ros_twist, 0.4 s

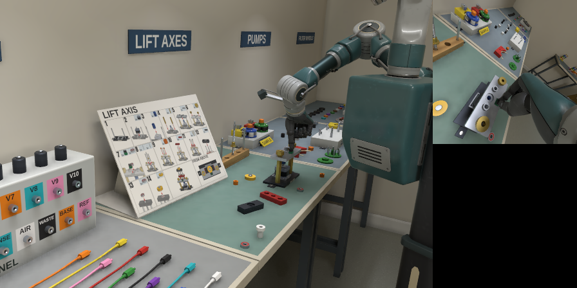R 449 -81 126, -1 1 -100, 44 -90 -1, 0, tips 15 40 124, 17 50 125, 7 43 71, -10 40 63, -21 40 57. Base. Camera -512 930 504, 78 -57 -27, -58 -81 5

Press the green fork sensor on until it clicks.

twist: {linear: {x: -0.004, y: 0.000, z: -0.019}, angular: {x: 0.00, y: 0.00, z: 0.00}}
gripper: {position: 0.000}
thumb: {thumb_x: 0.003, thumb_y: 0.021, thumb_z: -0.006}
index: {index_x: 0.004, index_y: -0.022, index_z: -0.007}
middle: {middle_x: 0.000, middle_y: 0.000, middle_z: -0.008}
ring: {ring_x: 0.000, ring_y: 0.003, ring_z: -0.007}
little: {little_x: -0.001, little_y: 0.003, little_z: -0.006}
cmd_vel: {linear: {x: 0.000, y: 0.000}, angular: {z: 0.000}}
